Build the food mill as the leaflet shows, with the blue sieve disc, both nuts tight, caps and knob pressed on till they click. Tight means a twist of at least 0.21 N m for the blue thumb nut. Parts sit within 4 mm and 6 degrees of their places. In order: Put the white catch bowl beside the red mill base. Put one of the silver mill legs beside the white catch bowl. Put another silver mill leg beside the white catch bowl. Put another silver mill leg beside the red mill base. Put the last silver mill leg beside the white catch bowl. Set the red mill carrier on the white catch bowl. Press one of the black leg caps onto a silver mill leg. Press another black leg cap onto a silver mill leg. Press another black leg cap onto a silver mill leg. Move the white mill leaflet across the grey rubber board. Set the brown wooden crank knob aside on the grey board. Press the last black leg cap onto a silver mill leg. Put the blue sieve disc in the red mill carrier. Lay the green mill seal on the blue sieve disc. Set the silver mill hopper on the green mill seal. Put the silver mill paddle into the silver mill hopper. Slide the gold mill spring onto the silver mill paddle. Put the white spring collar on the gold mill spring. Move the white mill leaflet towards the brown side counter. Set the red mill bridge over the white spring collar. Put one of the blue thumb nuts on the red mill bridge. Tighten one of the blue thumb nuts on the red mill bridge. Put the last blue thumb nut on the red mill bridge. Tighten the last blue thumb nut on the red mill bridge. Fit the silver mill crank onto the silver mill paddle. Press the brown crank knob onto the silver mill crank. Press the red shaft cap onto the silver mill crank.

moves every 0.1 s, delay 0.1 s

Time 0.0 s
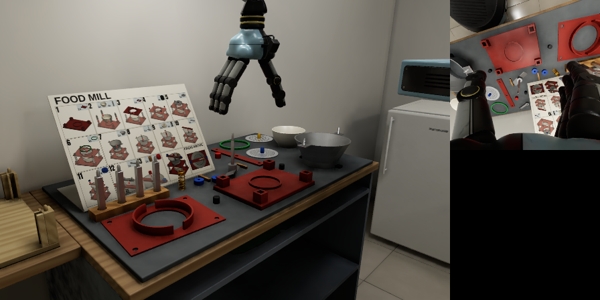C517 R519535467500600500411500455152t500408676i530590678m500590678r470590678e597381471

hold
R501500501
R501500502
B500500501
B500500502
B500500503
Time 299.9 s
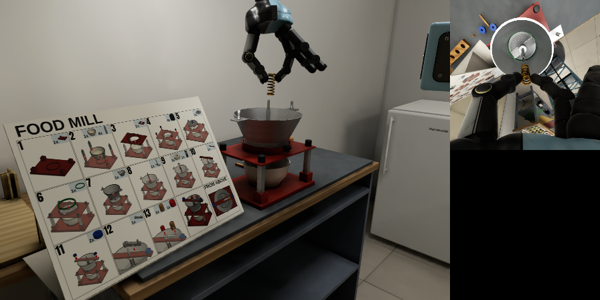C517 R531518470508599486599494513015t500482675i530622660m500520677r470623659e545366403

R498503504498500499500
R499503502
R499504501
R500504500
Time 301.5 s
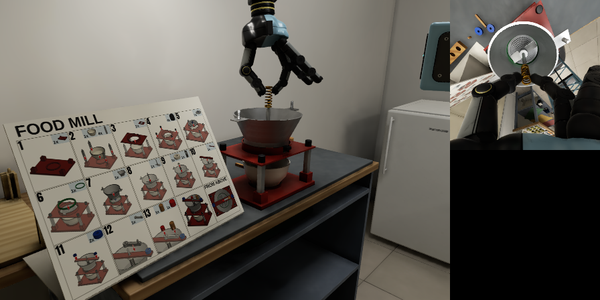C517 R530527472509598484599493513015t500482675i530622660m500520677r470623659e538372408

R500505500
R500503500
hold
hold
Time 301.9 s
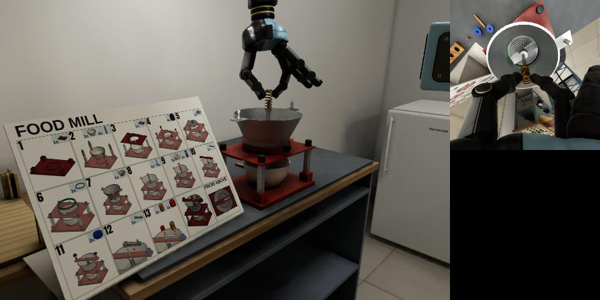C517 R530529472509598484599493514015t500482675i530622660m500520677r470623659e537373409

hold
R500512500
R500524500
R500530501
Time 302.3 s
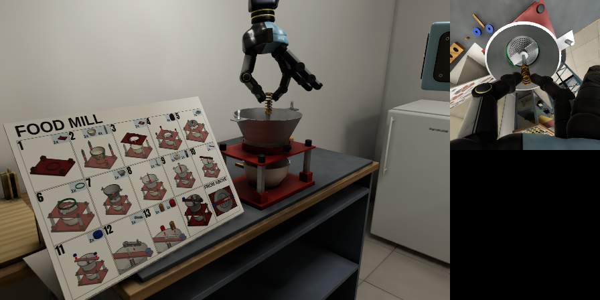C517 R530534472509598484599493514015t500482675i530622660m500520677r470623659e534376411

R500529500
R501527500
R500522500
R500513500
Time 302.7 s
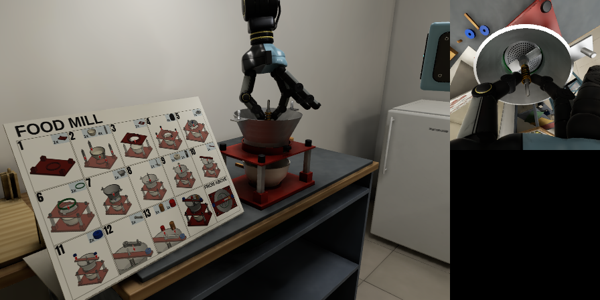C517 R530546472509598484599493513015t500482675i530622660m500520677r470623659e528383417

hold
hold
hold
Rt500504499i500501499m500495499
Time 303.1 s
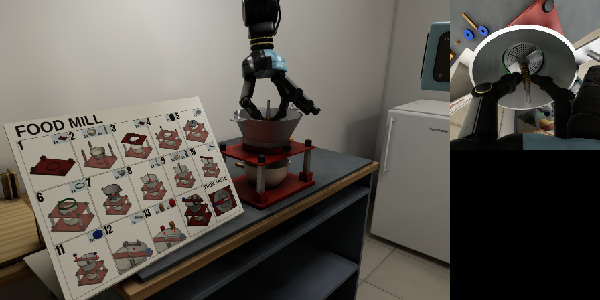C517 R530547471509598484599493514015t500482675i530622660m500520677r470623659e528383417

Rt500501500m500498500r500501500
Rt500499500i500501500m500501500
hold
Rt500499500
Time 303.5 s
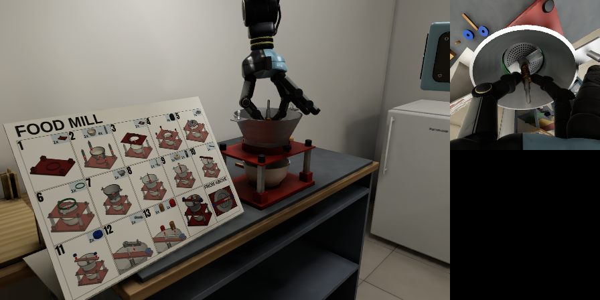C517 R530547472509598484599493513017t500481675i530621660m500522677r470622659e528383417

Rt500499500i500501500m500501500r500501499
Rt500497500i500498502m500503500
Ri500498502
Rt500496500i500501499r500502498
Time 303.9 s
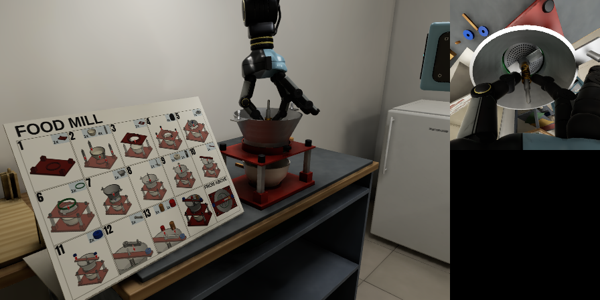C517 R530547472509598484599493513022t500479675i530620661m500524677r470621660e528383417

Rt500495500i500504497r500503497
R500498500i500504496
R500488500t500497500i500503497m500500501r500505496
R500477500t500498500
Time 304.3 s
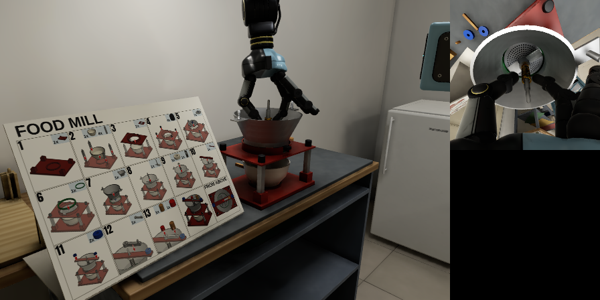C517 R530546472509598484599493513027t500475676i530623659m500525677r470620661e528383417

R500468500
R501465500i500501499
R500470500
R500478500e509490487
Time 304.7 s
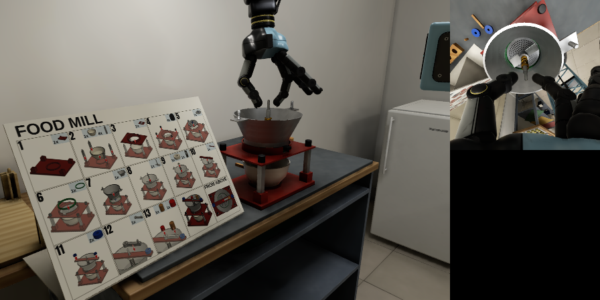C517 R530531472509598485599494513028t500474676i530624657m500525678r470625657e537374410

R500489500
R500497500
hold
hold
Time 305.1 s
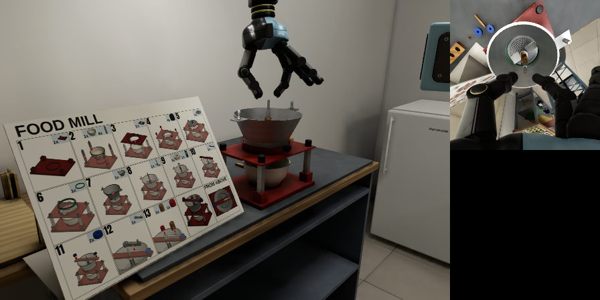C517 R530528472509598484599493513028t500473676i530625657m500525678r470625657e538373408

Rt500496502m500503501
Rt500482506m500519505
Rt500457506m500542505
Rt500442500m500554500
Rt500450495m500546495
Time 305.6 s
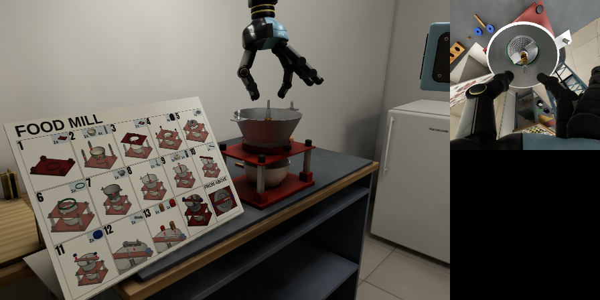C517 R530528472509598484599493513080t500449682i530625657m500553684r470625657e538373408

Rt500467493m500528494
Rt500485495
hold
hold
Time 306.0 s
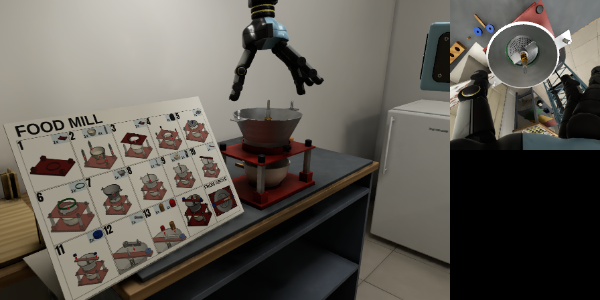C517 R530528472509598484599493513152t500409677i530625657m500589679r470625657e538373408

R498487500500499500500t500502499m500497500
R495473499500496500500t500506500m500493500
R485464496500488500500t500509500m500490500
R473465493499479500500t500510500m500490500
